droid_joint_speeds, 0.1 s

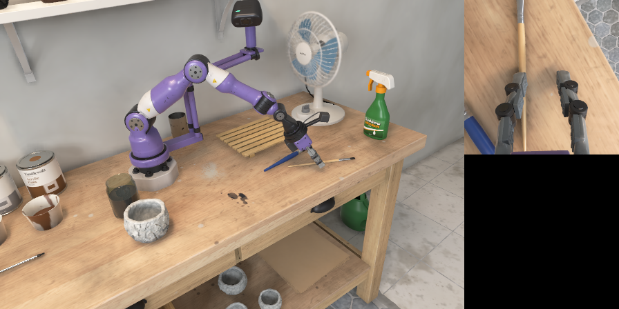R joints -53 48 81 -7 18 -7, 286 425 32, 24 50 -83, 90 -44 0, 32. Camera 919 -218 589, -76 42 -51, 53 84 -9

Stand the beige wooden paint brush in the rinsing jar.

[-0.10, 0.01, 0.02, 0.10, -0.09, 0.08, 0.61]
